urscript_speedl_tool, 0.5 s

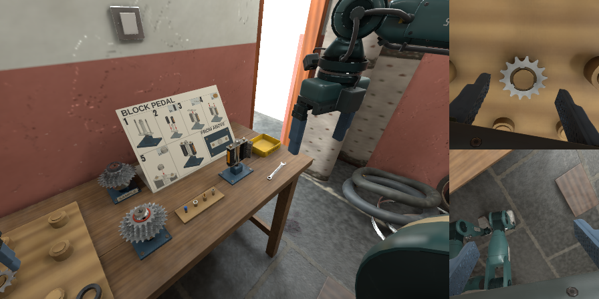R 187 204 333, 0 100 0, 91 0 41, 110. L -485 434 182, 0 100 1, 86 0 52, 76. Base. Camera 509, 0 56 83, 100 0 0

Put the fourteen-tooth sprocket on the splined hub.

speedl(in_tool([0.000, 0.000, 0.000, 0.00, 0.00, 0.00]), a=5) # right
rq_move(0) # right
speedl(in_tool([0.000, -0.002, 0.017, 0.00, -0.01, -0.01]), a=5) # left
rq_move(79) # left
set_base([0.000, 0.000, 0.000])
